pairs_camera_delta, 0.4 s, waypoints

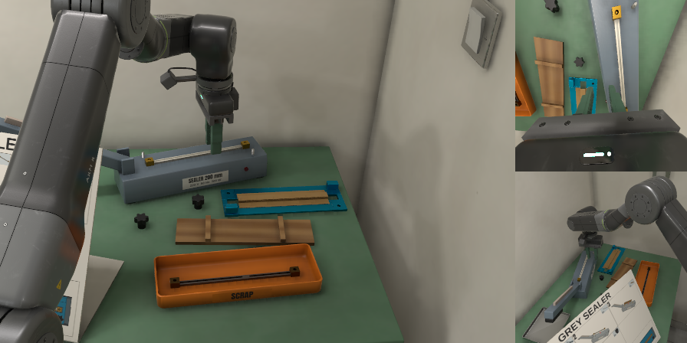R -88 -57 1267, -5 83 56, -31 -55 78, 28. Base. Camera 780, 5 -83 -56

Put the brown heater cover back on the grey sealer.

position x=+91 y=+50 z=-5 rotation rx=-0.5 ry=+6.9 rz=+4.9 | base forward=+0 left=+0 turn_left=+0.0
